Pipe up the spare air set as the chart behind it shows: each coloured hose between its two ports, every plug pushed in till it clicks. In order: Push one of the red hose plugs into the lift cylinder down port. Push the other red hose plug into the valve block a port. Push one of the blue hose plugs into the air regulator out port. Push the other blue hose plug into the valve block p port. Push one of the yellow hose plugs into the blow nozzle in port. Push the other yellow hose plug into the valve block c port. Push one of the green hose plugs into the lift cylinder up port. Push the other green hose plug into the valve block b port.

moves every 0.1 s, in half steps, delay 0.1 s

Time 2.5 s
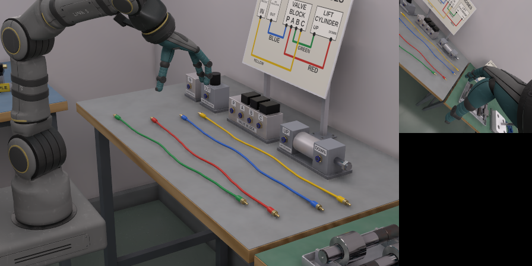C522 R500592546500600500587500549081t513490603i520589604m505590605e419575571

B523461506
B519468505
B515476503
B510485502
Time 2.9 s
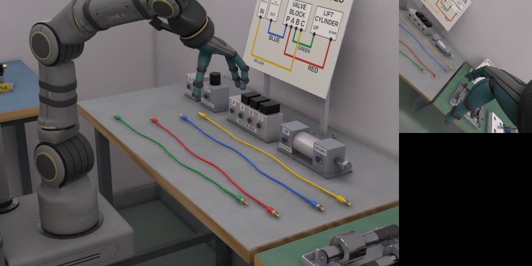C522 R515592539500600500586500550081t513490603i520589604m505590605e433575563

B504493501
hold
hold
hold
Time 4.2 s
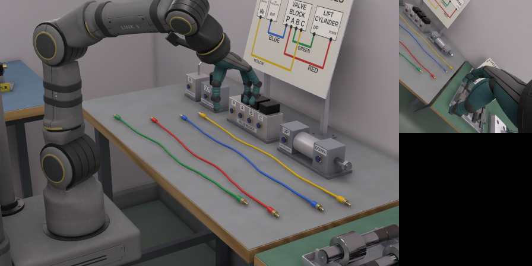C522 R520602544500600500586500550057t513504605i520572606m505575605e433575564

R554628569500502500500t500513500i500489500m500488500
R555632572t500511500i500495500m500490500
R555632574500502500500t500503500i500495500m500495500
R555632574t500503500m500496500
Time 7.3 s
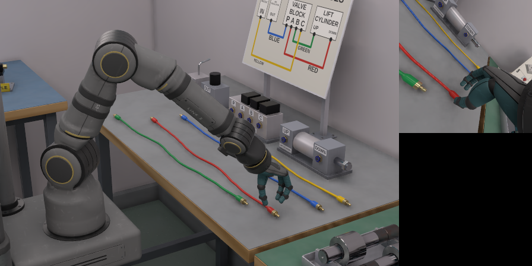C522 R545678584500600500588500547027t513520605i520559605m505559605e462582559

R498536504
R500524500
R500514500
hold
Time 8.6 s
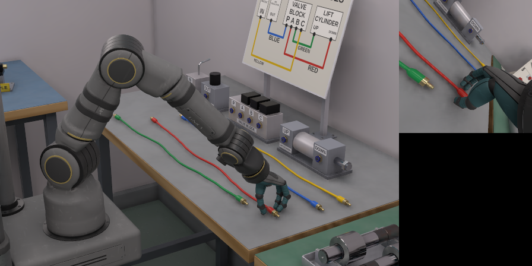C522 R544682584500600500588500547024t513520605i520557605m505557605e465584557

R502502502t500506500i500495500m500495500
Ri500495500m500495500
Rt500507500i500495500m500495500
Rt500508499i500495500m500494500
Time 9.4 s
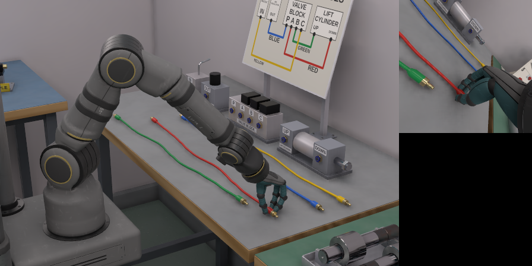C522 R544682584500600500588500547010t513525605i520547606m505548606e465584557

Rt503525490i498490495m499488494
Rt503527489i498488495m499487494
R502498500
R502482502
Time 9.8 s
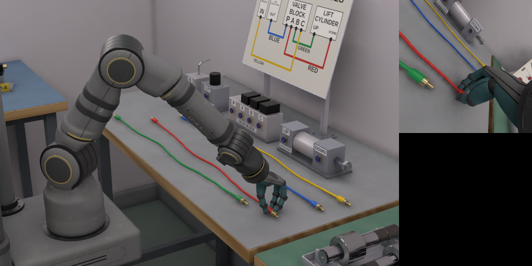C522 R544682584500600500588500547007t513528605i521547605m505548605e465584557

R502462502500496500500t503526489
R497452506500486500500
R493452511500470500500
R490464517500454500500
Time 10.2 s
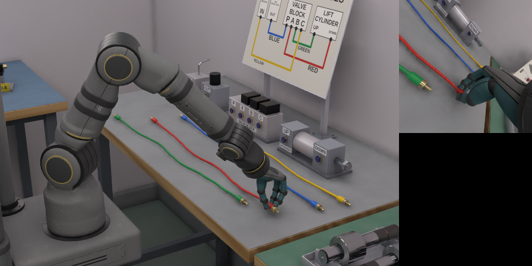C522 R544677585500600500586500550007t513528605i521547605m506548606e461582558

R487472523500442500500e503506474
R487480525500434500500
R485484526500432500500
R485488526500430500500
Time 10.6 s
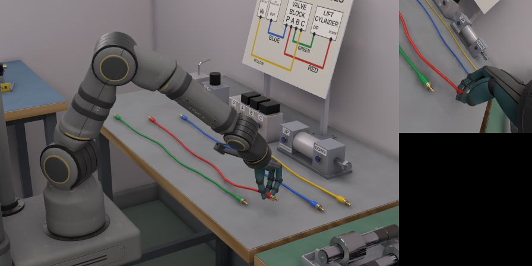C522 R542673588501600500567500574007t513528605i521547605m506548606e462583555

R484490528500430502500
R484492530502430502500
R482494530502430502500
R482496530500430500500
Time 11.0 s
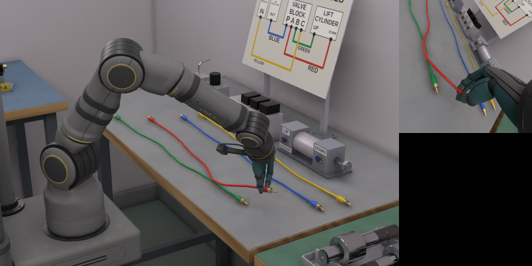C522 R540671592500600500540500592007t513528605i521547605m506548606e466585553

R482498530500430500500
R482498530500430500500
R480498532500430502500
R480500532500430502500
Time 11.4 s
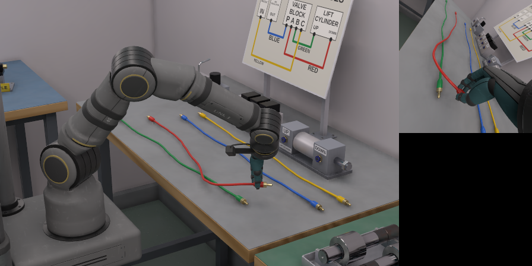C522 R536671597500600500498500600007t513528605i521547605m506548606e473590552

R480500534500430502500
R482500530500434500500
R484500528500440500500
R487500523500452500500
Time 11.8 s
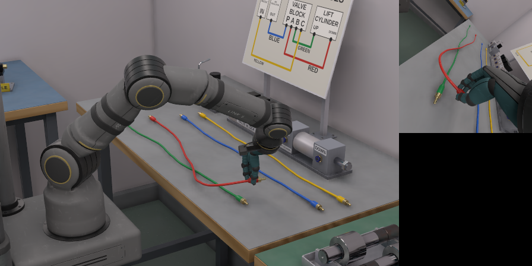C522 R534671602500600500466500594007t513528605i521547605m506548606e478594553

R490500517500464500500
R495500509500478502500
hold
hold
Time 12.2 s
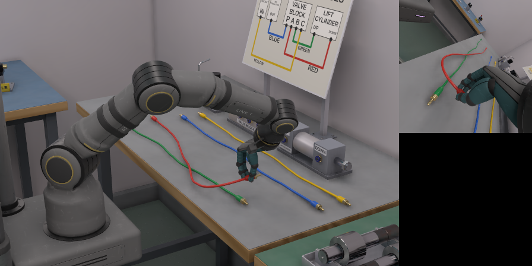C522 R532671605500600500445500584007t513528605i521547605m506548606e481597556

hold
hold
B501500500
B509500500
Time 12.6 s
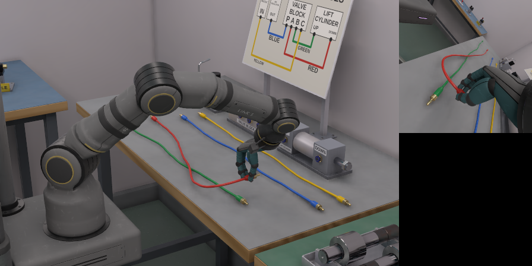C522 R532671605499600500444500583007t513528605i521547605m506548606e482598556

B523501500
R504502502500500500500 B539501499
R505502505 B550502499
B555502499
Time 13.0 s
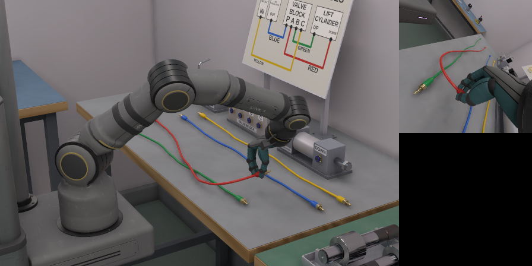C522 R541671611500600500444500583007t513528605i521547605m506548606e489598561

B553502499
B546502499
B533501499
B517500499
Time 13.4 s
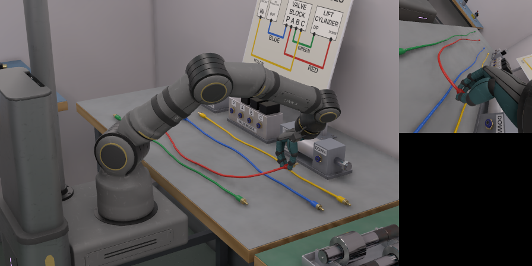C522 R559671622499600500444500583007t513528605i521547605m506548606e507598572

hold
hold
hold
hold
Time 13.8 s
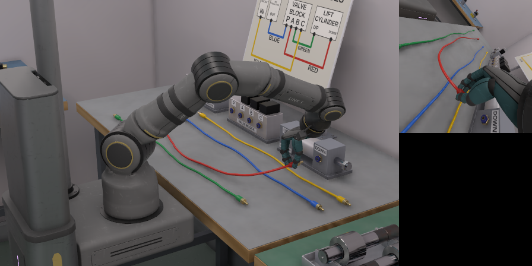C522 R561670623500600500444500583007t513528605i521547605m506548606e511598574

hold
hold
R513500508500502500500
R528502518500504498500
R535502523500506498500
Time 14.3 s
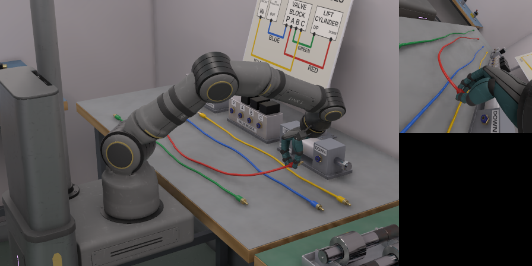C522 R561670623500600500444500583007t513528605i521547605m506548606e511598574

R535502525
R524500517
hold
R506500503
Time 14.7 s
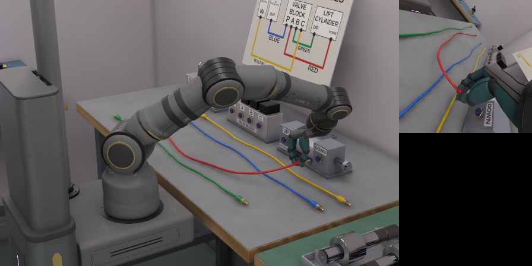C522 R567671627500600500446500584007t513528605i521547605m506548606e514602576

hold
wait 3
R502500500
R506500503
R509502505500498500500
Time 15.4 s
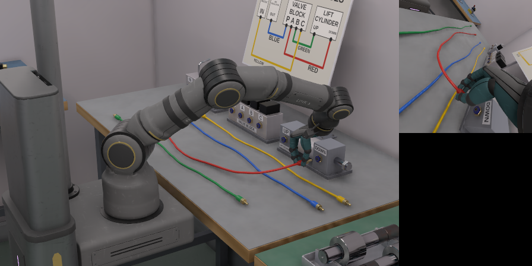C522 R567671627501600500447500585007t513528605i521547605m506548606e515602577

R511502507500498502500
R513502508500496502500
R513502508
R513500508
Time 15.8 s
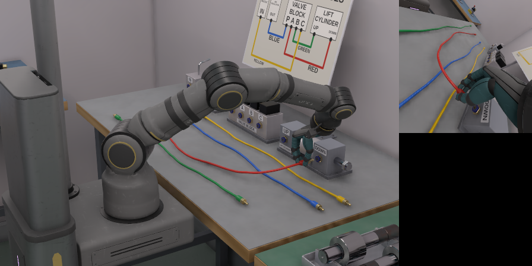C522 R569671628500600500446500584007t513528605i521547605m506548606e516604578

R513500508
R513500506
R513500506
R513500508
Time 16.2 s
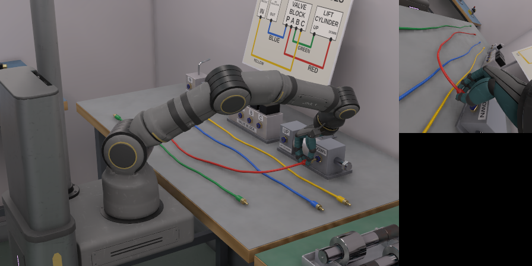C522 R571672629500600500445500584007t513528605i521547605m506548606e518607580

R513500508
R511498505
R509498505
R500500500
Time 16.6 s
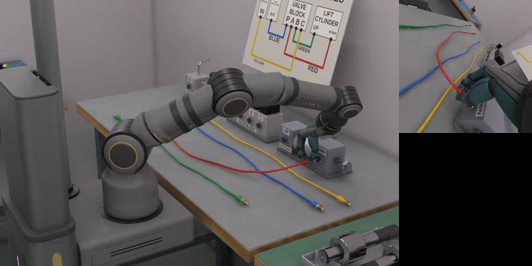C522 R572672630499600500445500583007t514528605i521547605m507548606e519609581

hold
R498500498
hold
hold
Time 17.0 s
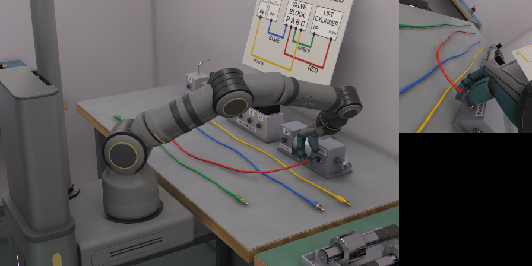C522 R572672630500600500445500584007t514528605i521547606m507548606e519608581

hold
R504498501t503530486i496485494m498484492
R510498503t505538478i495481490m497480488
R514500504t505539477i494480490
R520500504t505539476m500479487
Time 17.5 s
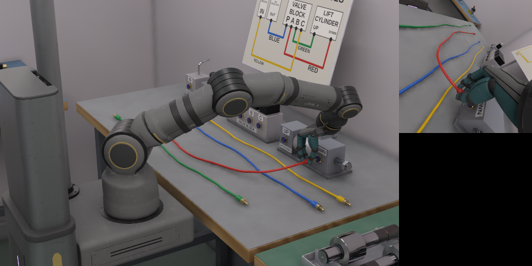C522 R572671630499600500445500583006t514529605i521547606m503548606e519609581

R520502504
R522500505
R522500505
R526500505
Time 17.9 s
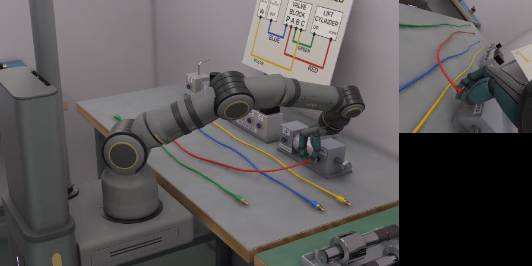C522 R574671630499600500445500583006t515530604i522548606m506549606e521612583

R523500509
R521502511
R517502510
R515500510
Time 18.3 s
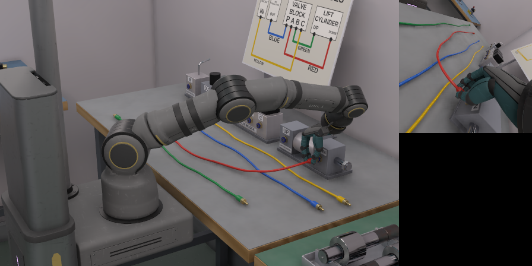C522 R575672631499600500444500583006t516531604i523549606m506549607e522614584

R509500509
R503500504
R498500502
R494500499
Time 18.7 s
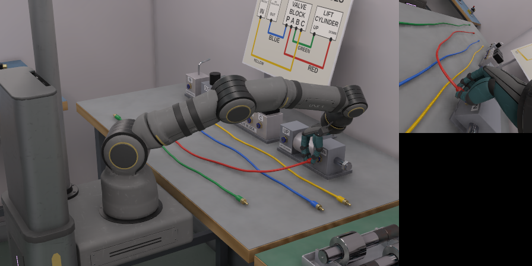C522 R575672631499600500445500583006t516530604i523549606m506549606e521613583

R494500499
hold
hold
hold
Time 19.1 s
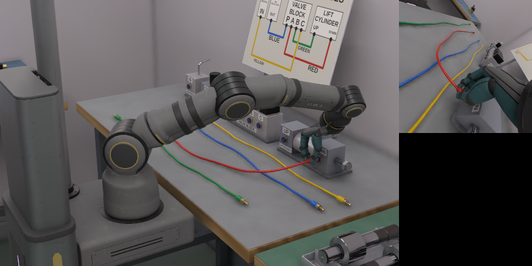C522 R575672631500600500445500584006t514530604i522548606m506549606e520611582

hold
Rt504538478
Rt502529486i495485493m498485491
Rt500507497i498498498m499499497
Rt499491500i499510500m500509499
Rt499489500i500511499m500511499
Rt499489500i500511500m500511500
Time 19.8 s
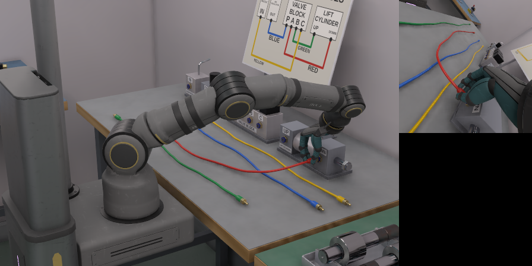C522 R574672631500600500445500584014t514526604i521552605m505553605e520611582

Rt499494500i499505500m500505500
Rt500498500i499501500m500501500
R500496498t500501500
R497478496m500499500
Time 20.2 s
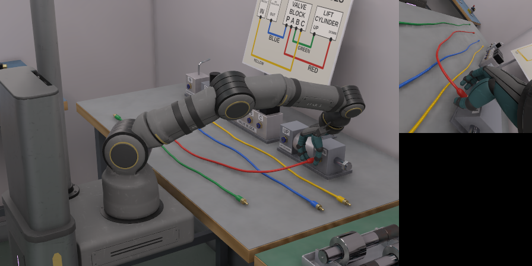C522 R574672631500600500445500584029t513518604i520560605m505560605e520611582

R489460493500502500500
R470446482500516500500
R451444474500532500500
R430454481500550500500
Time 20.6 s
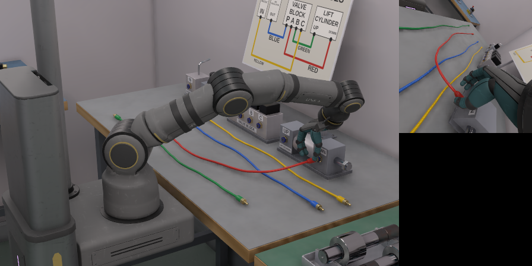C522 R572666630500600500448500586027t513520604i520559605m505560605e516603579

R415466501500564500500
R408482543500572500500
R407492581500576502500
R410500610500578502500
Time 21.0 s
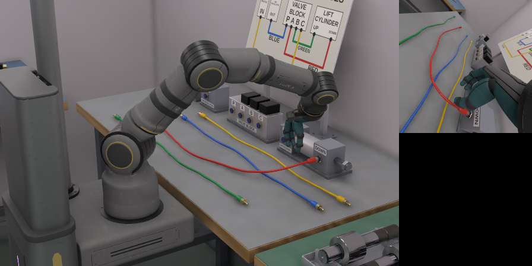C522 R560660632501600500479500598027t513520604i520559605m505560605e499586577

R412502624500578502500
R411500630500578500500
R411500630500578500500
R413500618500572498500
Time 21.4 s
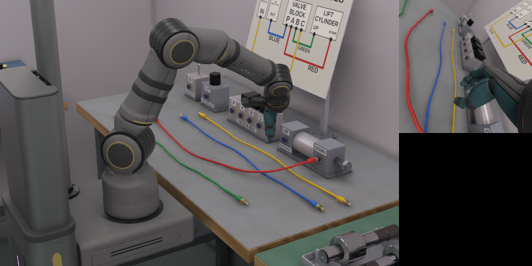C522 R547661648500600499516501599027t513520604i520559605m505560605e488580583

R414500604502568498500
R412498590502562498500
R410496577504558499500
R405494567504556501500
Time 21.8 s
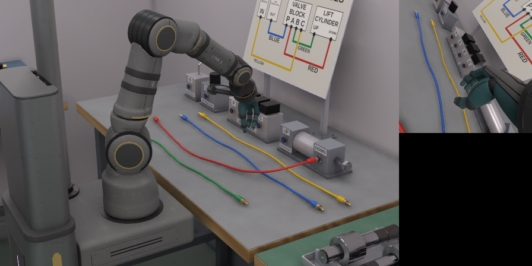C522 R532661666500600498554502584027t513520604i520559605m505560605e475577591

R396494559504558501500
R380496553502564498500
R375496549502566496500e470502527
R377494545502564496500e477504535
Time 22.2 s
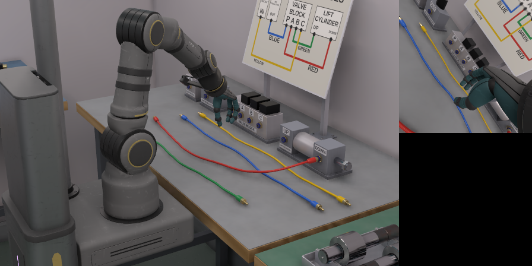C522 R517661675498600498574502567027t513520604i520559605m505560605e470576594

R390494539504556497500
R410496529502544498500
R437498518502532498500
R465500510
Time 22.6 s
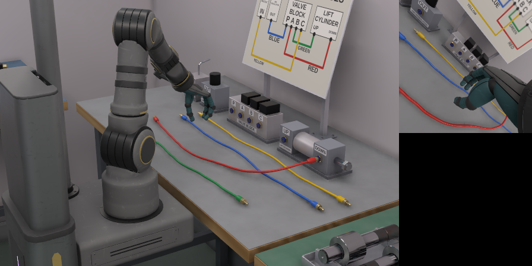C522 R499661681500600500591500540027t513520604i520559605m505560605e467577599

hold
hold
hold
hold
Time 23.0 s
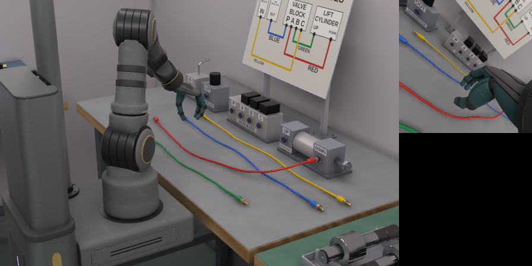C522 R495661682501600500594499533027t513520604i520559605m505560605e467578601

hold
B500506500
B500518500
B500532501
B501544502
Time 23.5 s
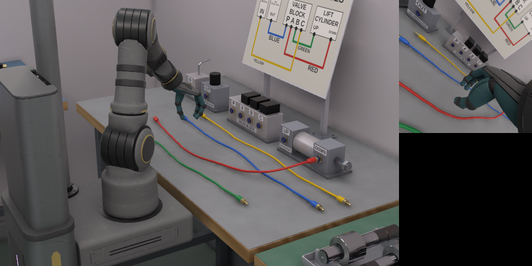C522 R493660684500600501594500533027t513520604i520559605m505560605e465578604

B501554502
R500500502 B501561501
B501564501
B501564502
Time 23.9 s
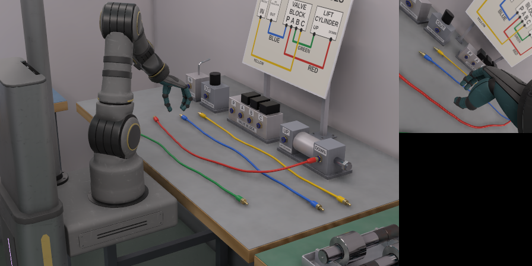C522 R482661704500600500594499534027t513520604i520559605m505560605e455578623

B500560502
B500554501
B500544501
B501531501
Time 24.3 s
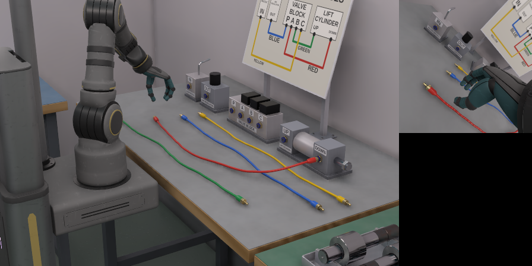C522 R467661728501600500594499534027t513520604i520559605m505560605e440578648

B501517501
hold
hold
hold
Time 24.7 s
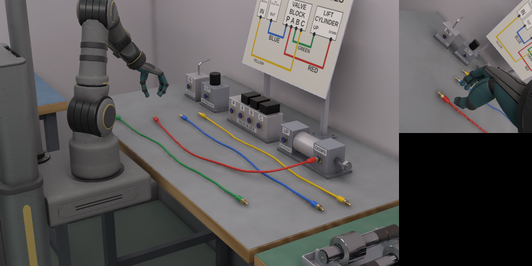C522 R464661734500600500594499534027t513520604i520559605m505560605e438578652

hold
hold
hold
hold
